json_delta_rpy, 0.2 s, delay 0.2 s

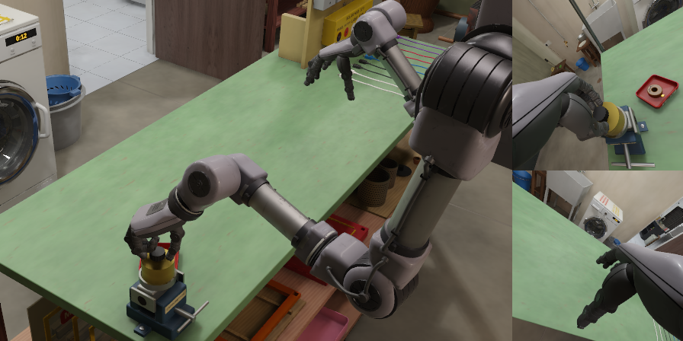R 530 -277 287, 0 0 -100, 100 0 0, 96, tips 15 -12 123, 26 105 124, 5 106 125, -16 106 122, -40 102 103. L 498 327 170, 0 -1 -100, -90 -43 0, 32, tips 15 -23 124, 23 -70 126, 5 -70 125, -11 -40 66, -27 -38 59. Base. Camera -201 990 987, 50 -67 -55, -78 -62 6

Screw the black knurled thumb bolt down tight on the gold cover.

{"left": {"position": {"x": 0.3, "y": -0.7, "z": 0.5}, "rotation": {"roll": -0.3, "pitch": 0.2, "yaw": 22.9}, "grip": 0.33}}
